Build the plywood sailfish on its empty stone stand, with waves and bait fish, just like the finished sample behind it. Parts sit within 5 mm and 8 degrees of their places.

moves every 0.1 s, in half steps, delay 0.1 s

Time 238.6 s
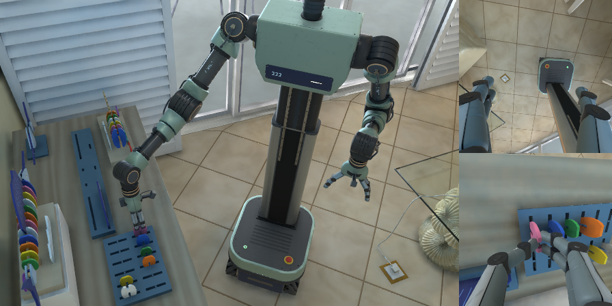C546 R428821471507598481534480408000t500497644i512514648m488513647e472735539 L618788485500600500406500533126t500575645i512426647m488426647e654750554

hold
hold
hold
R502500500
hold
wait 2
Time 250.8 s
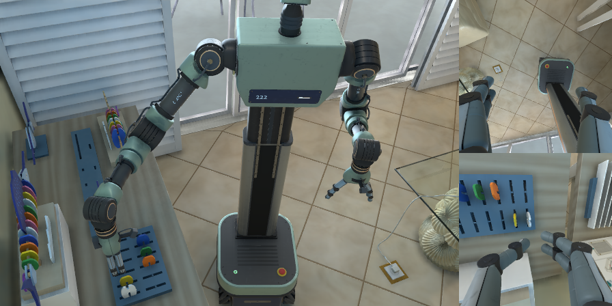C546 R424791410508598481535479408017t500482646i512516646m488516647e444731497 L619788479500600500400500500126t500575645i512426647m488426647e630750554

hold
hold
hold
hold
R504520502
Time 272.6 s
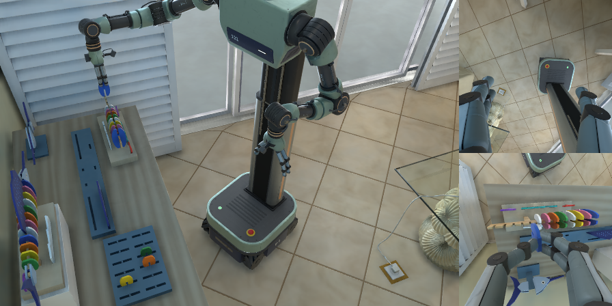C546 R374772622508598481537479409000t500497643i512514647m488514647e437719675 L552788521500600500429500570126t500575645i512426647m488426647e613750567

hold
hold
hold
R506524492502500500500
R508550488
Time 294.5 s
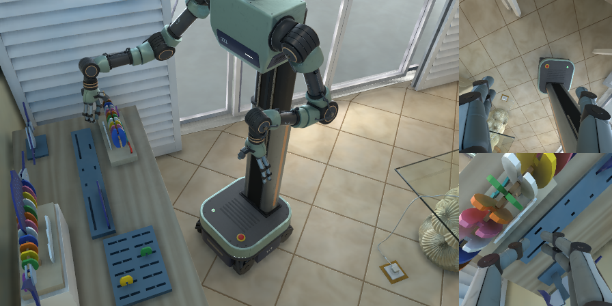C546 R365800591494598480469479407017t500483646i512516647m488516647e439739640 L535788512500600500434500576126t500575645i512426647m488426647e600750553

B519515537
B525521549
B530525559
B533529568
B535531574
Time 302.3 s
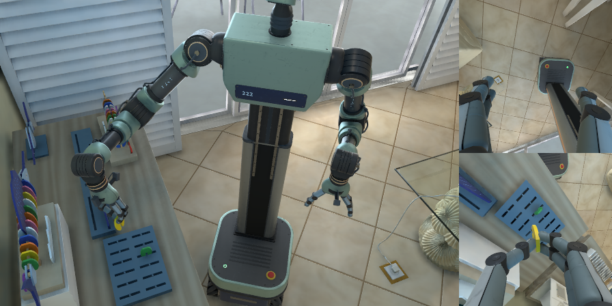C546 R415777453519598493590479463000t500494644i512512647m488511647e429733532 L595789467500600500403500524126t500575645i512426647m488426647e623750539

R496498506 B481476443
B478473434
B476471429
B473468422
B472467420
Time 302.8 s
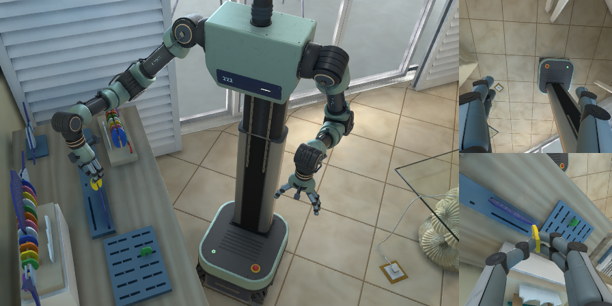C546 R386778501517598488579479443000t500494644i512512647m488511647e419733575 L564788473500600500411500546126t500575645i512426647m488426647e609750536

B471466416
B471466414
B471467417
B472467419
B473469422
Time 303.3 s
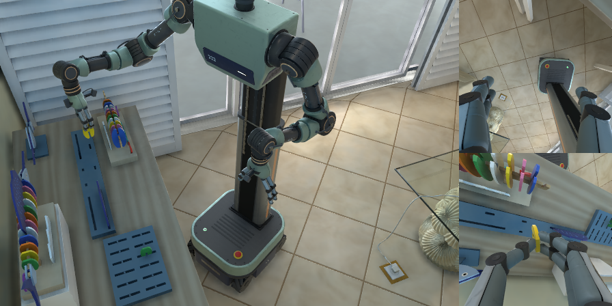C546 R368778571513598483559479422000t500494644i512512647m488511647e421733631 L530788491500600500429500570126t500575645i512426647m488426647e592750538

B476471428
B478474435
B481476443
B484480451
B487484461
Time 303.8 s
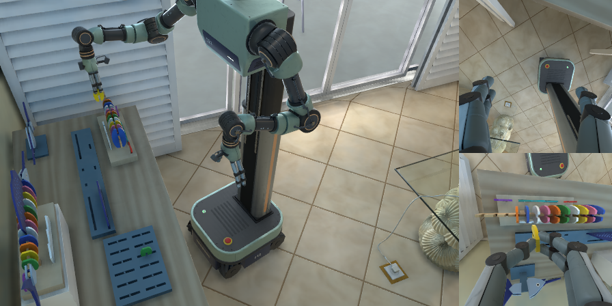C546 R369778624509598480540479411000t500494644i512512647m488511647e434733671 L509788510500600500446500584126t500575645i512426647m488426647e579750542

B491489473
B495493483
hold
hold
hold
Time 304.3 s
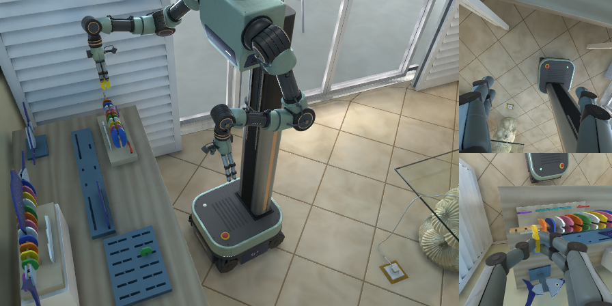C546 R371777636507598480535479409000t500494644i512512647m488511647e438733680 L504788515500600500451500587126t500575645i512426647m488426647e576750543

hold
hold
hold
hold
hold
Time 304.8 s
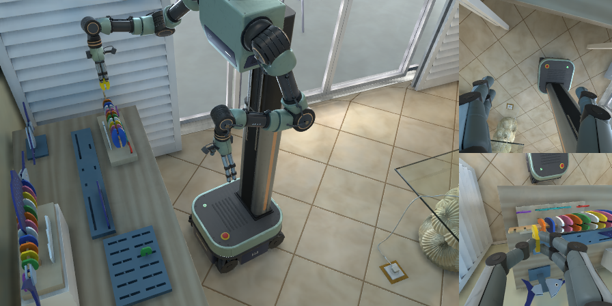C546 R371778636508598480535479409000t500494644i512512647m488511647e438733680 L504788515500600500451500587126t500575645i512426647m488426647e576750543

hold
R498508480506496504500
R497520468512494506500
R499542470510496504500
R500554488
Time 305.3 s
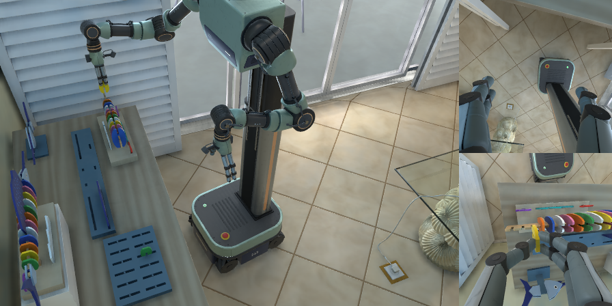C546 R370782632506599486538485409000t500494644i512511647m488511647e438737672 L504788515500600500451500587126t500575645i512426647m488426647e576750543

R504540500
R504516504500500502500
hold
hold
hold
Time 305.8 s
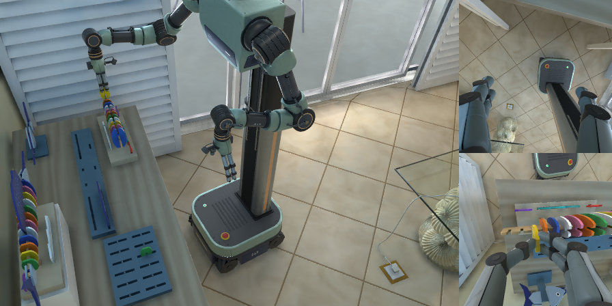C546 R370788632505599486538485409000t500494644i512511647m488511647e440739671 L505788515500600500451500587126t500575645i512426647m488426647e576750543

hold
R502496498
R502496498
hold
hold
R502508500
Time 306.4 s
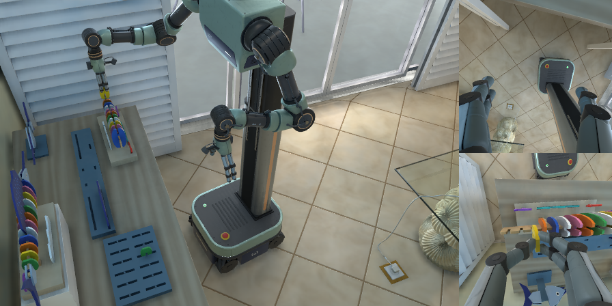C546 R370787632505599486538485409000t500494644i512511647m488511647e440739671 L504788515500600500451500587126t500575645i512426647m488426647e576750543

R502522500
R504536500
R504542500
R502540500
R502534500
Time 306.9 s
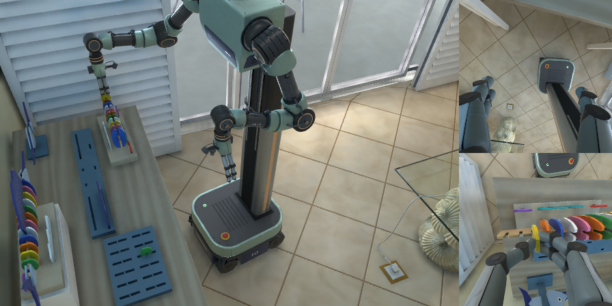C546 R370795632505599486538485409000t500494644i512511647m488511647e441741668 L504788515500600500451500587126t500575645i512426647m488426647e576750543

R502518498
hold
hold
hold
Rt500492501i500501500m500501499
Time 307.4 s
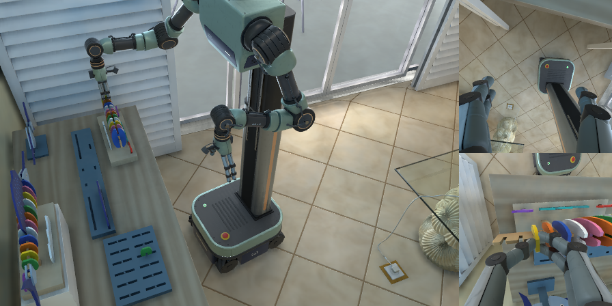C546 R370799631505599486538485409000t500494644i512511647m488511647e441741667 L504788515500600500451500587126t500575645i512426647m488426647e576750543

Rt500487501i500501500
Rt500485501i500501500m500501498
Rt500493501i500500501m500501500
Rt500501501i500499500
R502500502t500510500i500499500m500500501
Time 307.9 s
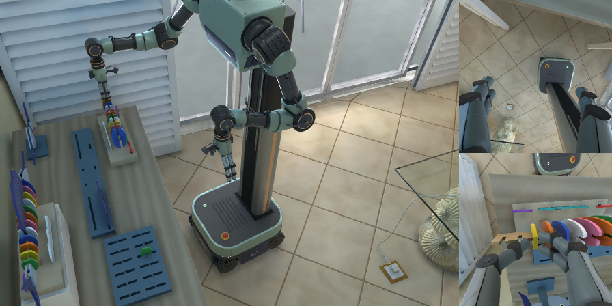C546 R370799631505599486538485409014t500481645i512512647m488512646e441741667 L505788515500600500451500587126t500575645i512426647m488426647e576750543

Rt500515499
Rt500516498
Rt500511498
Rt500506498m500498500
Rt500500497i500496498m500495499
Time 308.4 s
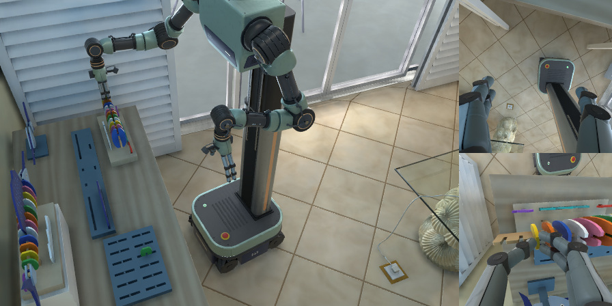C546 R370799632505599486538485409002t500494646i512514648m488514647e441741668 L504788515500600500451500587126t500575645i512426647m488426647e576750543

Rt500494496i500494497m500492498
Rt500490497i500492496m500491497
R502494500t500489497i500492497m500492497
Rt500492499i500495498m500495497
hold
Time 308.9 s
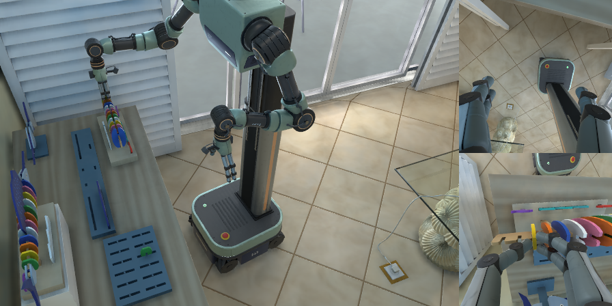C546 R370799631505599486538485409007t500483642i512507645m488507646e441741667 L504788515500600500451500587126t500575645i512426647m488426647e576750543

R502496504
hold
hold
hold
Rt500507504i500508504m500509504
Ri500512505m500514505
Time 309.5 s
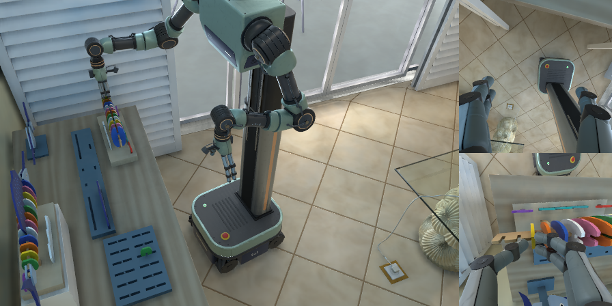C546 R370798631505599486538485409009t500480642i512507644m488506644e441741668 L505788515500600500451500587126t500575645i512426647m488426647e576750543

Ri500514505m500516505
Ri500506502m500507502
R502498498i500497499m500498499
Ri500491497m500492498
Ri500492497m500492498
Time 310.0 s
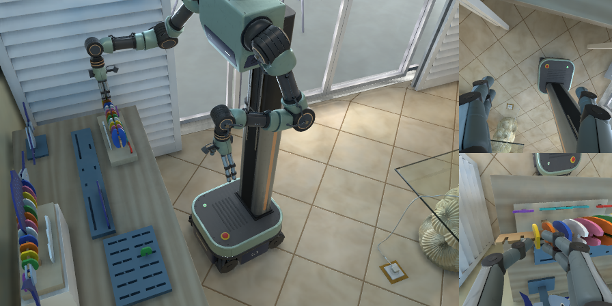C546 R370798632505599486538485409012t500487646i512516648m488516648e441741668 L504788515500600500451500587126t500575645i512426647m488426647e576750543

hold
hold
Rm500499499
hold
hold
hold
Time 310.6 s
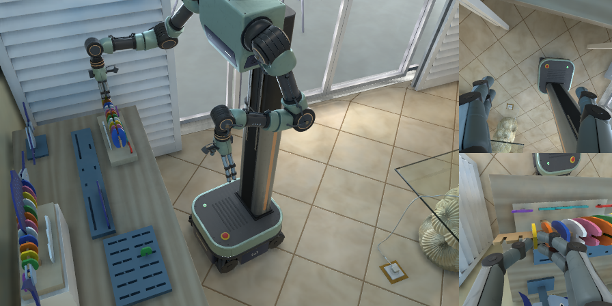C546 R370798631505599486538485409006t500487646i512510646m488510646e441741668 L504788515500600500451500587126t500575645i512426647m488426647e576750543

hold
R502498504
hold
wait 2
R502474500i500499500
R502450496500502500500i500499500m500499500
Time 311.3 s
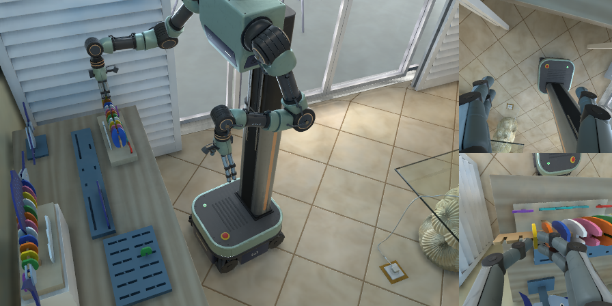C546 R370797632505599486538485409006t500487646i512510646m488510646e441741668 L504788515500600500451500587126t500575645i512426647m488426647e576750543

R496434484500514500500t500497500i500503500m500503500
R489440468498528500500t500495500i500507500m500506500
R479480452496546500500
R473526438494558498500
R471554429494564498500
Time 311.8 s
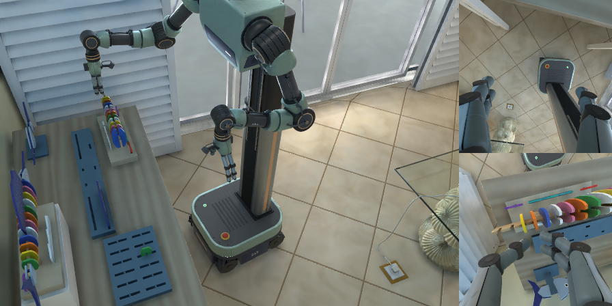C546 R365790623501599483510483402016t500483646i512516646m488516646e438740662 L505788515500600500451500587126t500575645i512426647m488426647e576750543

R471558431494564500500
R475552440496558500500
R481540454496546500500
R490522474498528502500
hold
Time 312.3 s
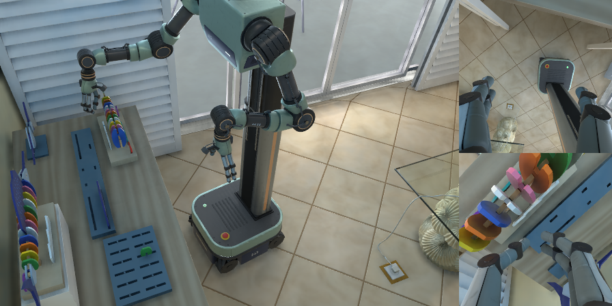C546 R359802609494598481467480408017t500482646i512517646m488516646e437741649 L504788515500600500451500587126t500575645i512426647m488426647e576750543

R502498500
hold
R502498500
B501504506
B502510518
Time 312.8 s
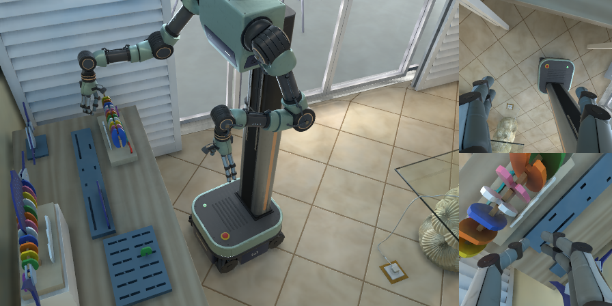C546 R359802608493598481466479408017t500482646i512517646m488516646e437742648 L505788515500600500450500587126t500575645i512426647m488426647e577750543

B503519531
B504526544
B505533555
B506538564
R504496500500500500500 B506544572
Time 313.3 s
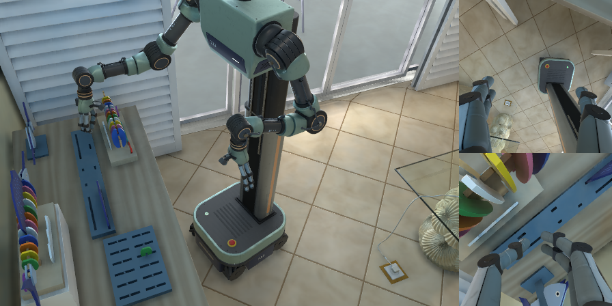C546 R366802567496598480482479404017t500482646i512517646m488516646e437742620 L525788499500600500437500578126t500575645i512426647m488426647e591750538

B506547578
B505547580
B506548583
B506547579
B506545576
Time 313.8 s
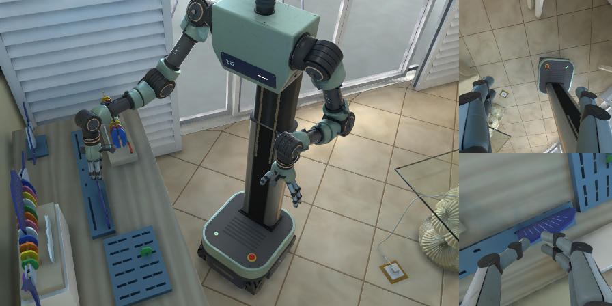C546 R394802501502598480510479403017t500482646i512517646m488516646e447742571 L566788480500600500418500557126t500575645i512426647m488426647e618750537

B505541569
B505536561
B504530551
B503524542
B502516529
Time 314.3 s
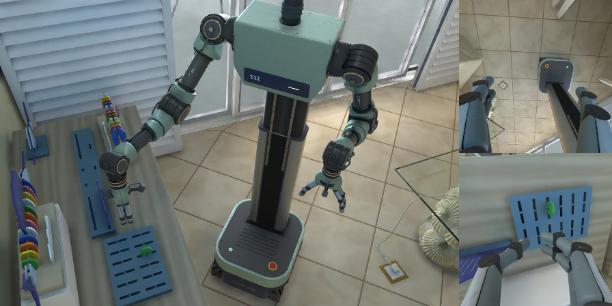C546 R426802459506598481530480407017t500482646i512517646m488516646e463742539 L598788474500600500408500538126t500575645i512426647m488426647e637750541

B502508515
hold
hold
hold
hold
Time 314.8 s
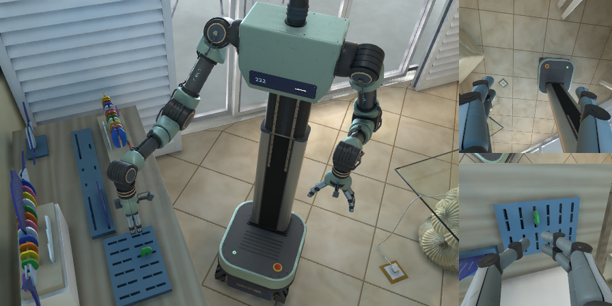C546 R429802454507598481532479408017t500482646i512517646m488516646e465742535 L601788474500600500407500536126t500575645i512426647m488426647e639750541

hold
R506500498
R512522492500498500500
R520546486
R530568481500496500500
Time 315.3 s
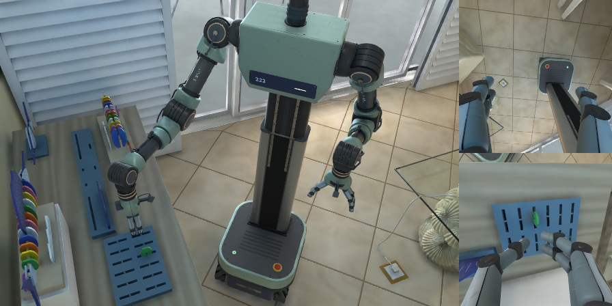C546 R432807453508598481533479408017t500482646i512517646m488516646e467742533 L602788474500600500407500536126t500575645i512426647m488426647e639750541

R532576477498496500500
R524582484
R510578494
R502558506500500502500
R500534508
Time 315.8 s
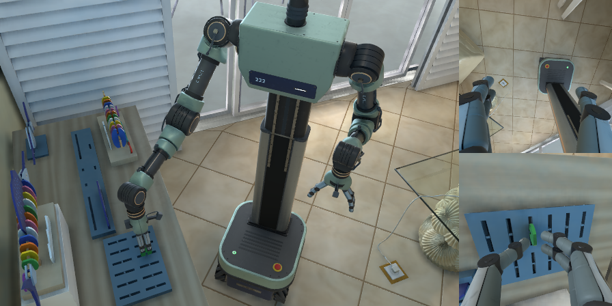C546 R436826449508598480534479409017t500482646i512517646m488516646e470739524 L602788474500600500407500536126t500575645i512426647m488426647e639750541

R498514506
hold
hold
hold
Rt500516496i500495500m500495500
hold
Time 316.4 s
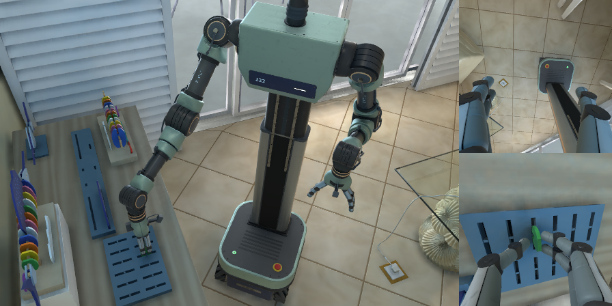C546 R436828450507598480535479409013t500485645i512516646m488515646e470738523 L602788474500600500407500536126t500575645i512426647m488426647e639750541

hold
Rt500507497i500497500
Rt500509496i500494500m500495500
Rt500512494i500491499m500492499
Rt500512494i500489497m500489498
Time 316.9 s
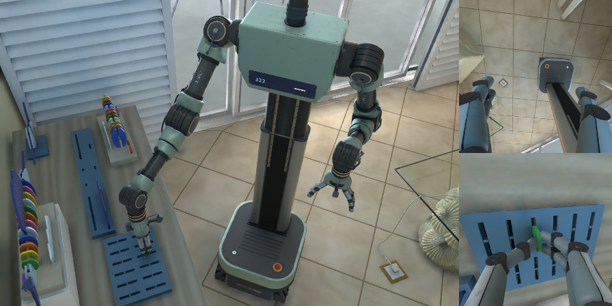C546 R436828450507598480535479409001t500496643i512514648m488514648e470738523 L602788474500600500407500536126t500575645i512426647m488426647e639750541

Rt500512494i500486495m500487496
Ri500485493m500485493
hold
hold
R500466502
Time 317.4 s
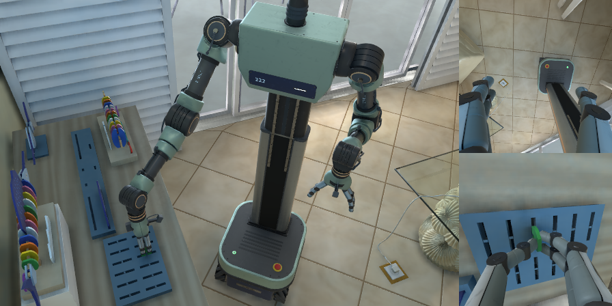C546 R436828450508598480535479409000t500496643i512513648m488513648e470738523 L602788474500600500407500536126t500575645i512426647m488426647e639750541

R500432508500498500500
R493412532500486500500
R491412562500474500500
R485420586500462500500
R482428598500456498500
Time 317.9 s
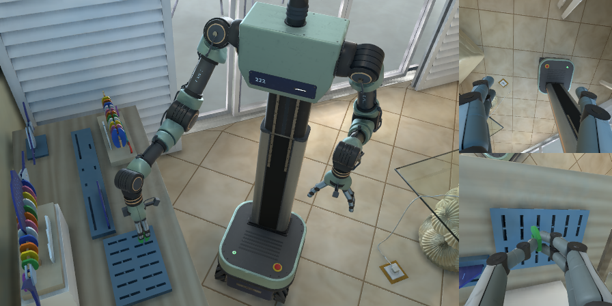C546 R434809460510598482549479415000t500496643i512513648m488513648e467745540 L602788474500600500407500536126t500575645i512426647m488426647e639750541

R482434600500454498500
R480432604500454500500
R482434602500454500500
R482434600500454498500
R482432602500454498500
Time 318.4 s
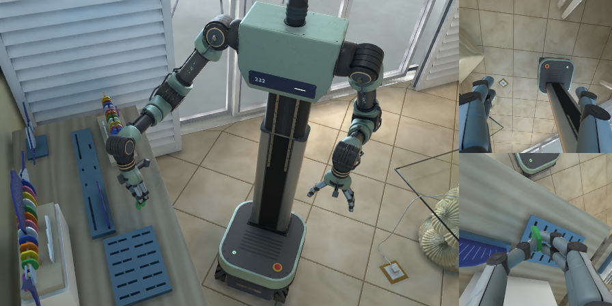C546 R429792486516598487578479441000t500496643i512513648m488513648e452739566 L602788474500600500407500536126t500575645i512426647m488426647e639750541

R482434600502456498500
R484440590502460500500
R489452572500468500500
R495470542500480498500
hold
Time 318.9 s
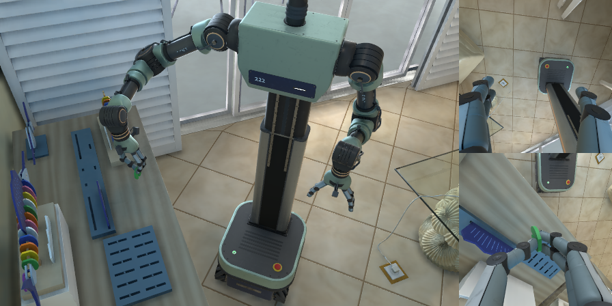C546 R425779506519598493592479468000t500496643i512513648m488513648e436715586 L601788474500600500407500536126t500575645i512426647m488426647e639750541

hold
hold
hold
hold
B501498497
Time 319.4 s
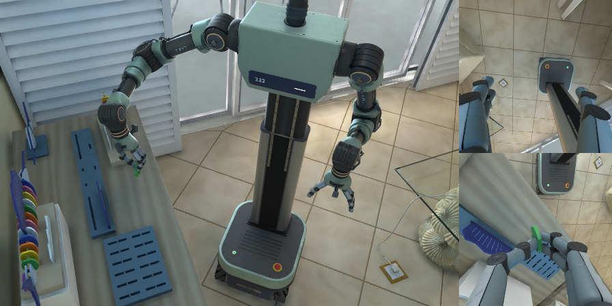C546 R425779506520598493592479468000t500496643i512513648m488513648e436716586 L601788474500600500407500536126t500575645i512426647m488426647e639750541

B503495490
B507490479
R498500502 B510484467
B514478456
B517473446
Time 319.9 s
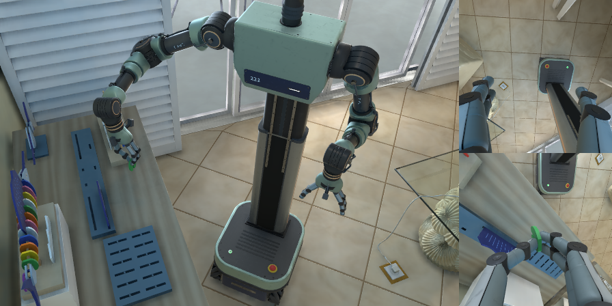C546 R415779516519598491589479460000t500496643i512513648m488513648e432715595 L588788470500600500410500544126t500575645i512426647m488426647e631750533

B519469437
B521465429
B522463424
B523462421
B523460418
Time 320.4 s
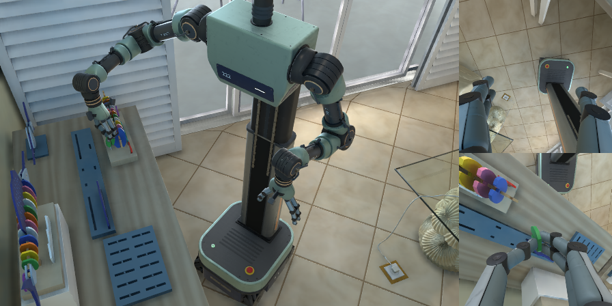C546 R388779553517598487576479439000t500496643i512513648m488513648e425715625 L543788464500600500424500565126t500575645i512426647m488426647e601750515

B524459417
B524459417
B524460418
B522463424
B520467431
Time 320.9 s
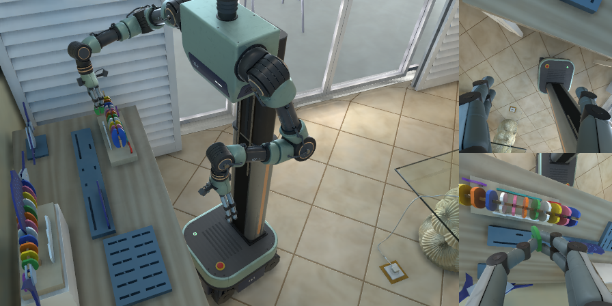C546 R370780602512598482556478420000t500496643i512513648m488513648e426715660 L493788472500600500446500584126t500575645i512426647m488426647e564750504

B518470437
B516474446
B514478455
B511484466
B507490478
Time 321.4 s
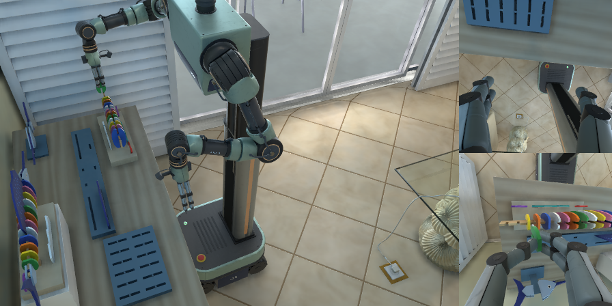C546 R367780634509598480540478411000t500496643i512513648m488513648e433715681 L465788485500600500462500593126t500575645i512426647m488426647e540750502

B503495489
hold
hold
hold
hold
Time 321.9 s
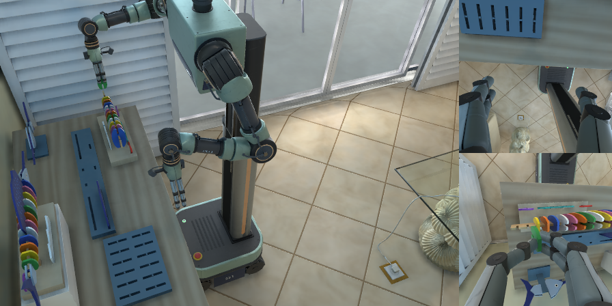C546 R368779637508598480538479410000t500496643i512513648m488513648e434715683 L463788485500600500464500593126t500575645i512426647m488426647e537750503

hold
hold
hold
hold
R502518502498502498500
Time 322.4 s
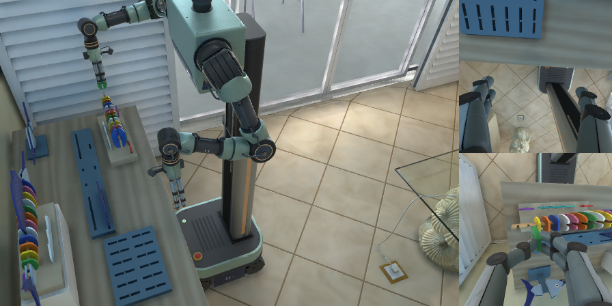C546 R367779637509598480538479410000t500496643i512513648m488513648e434715683 L462788486500600500464500593126t500575645i512426647m488426647e537750503

R500540506496504498500
R500548504
R500540502
R502524500500500500500
hold
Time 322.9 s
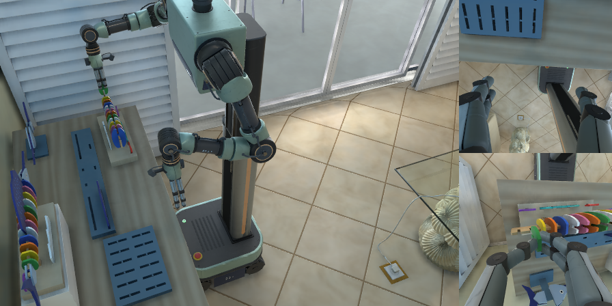C546 R367789638510597478536476410000t500496643i512513648m488513648e435723678 L462788486500600500464500593126t500575645i512426647m488426647e537750503

hold
R504496498500500500500
R502500498
R502514498
R502530498
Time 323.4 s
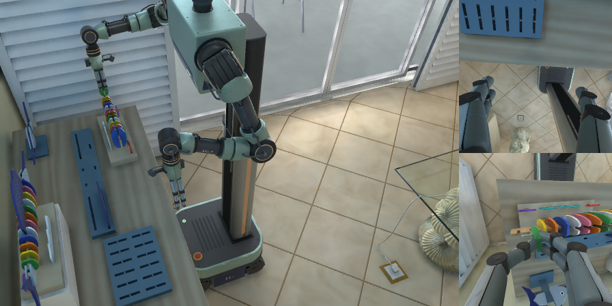C546 R367791638510597478536476410000t500496643i512513648m488513648e435725678 L462788486500600500464500593126t500575645i512426647m488426647e537750503

R504542498
R504544498
R504526498502502500500
hold
R502498498500500500500t500503498i500497498m500497498
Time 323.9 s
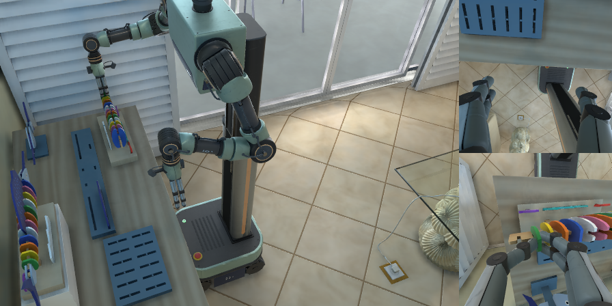C546 R367799638510597479536477410000t500496643i512513648m488513648e437730673 L462788486500600500464500593126t500575645i512426647m488426647e537750503

Rt500505497i500496497m500496497
Rt500505496i500494495m500494495
Rt500507496i500491495m500491495
Ri500489495m500488495
Rt500508497i500487495m500486495
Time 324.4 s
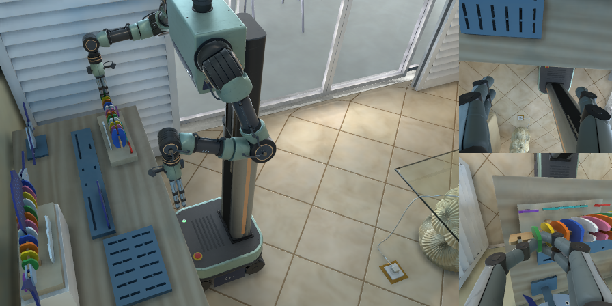C546 R367799638510597478536476410001t500496642i512514646m488514646e436730673 L462788486500600500464500593126t500575645i512426647m488426647e537750503

hold
hold
hold
Rt500494501i500502500m500502500
Rt500490501i500504500m500504500
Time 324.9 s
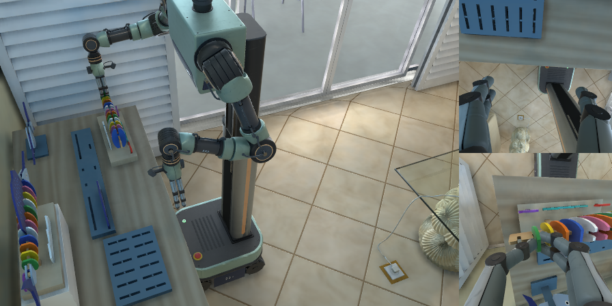C546 R367799638510597478536476410002t500494643i512513646m488513646e437730673 L462788486500600500464500593126t500575645i512426647m488426647e537750503

Rt500487501i500505500m500505500
Rt500493501i500503500m500503500
Rt500500501i500500501m500500501
Rt500504501i500498500m500498500
Ri500498500
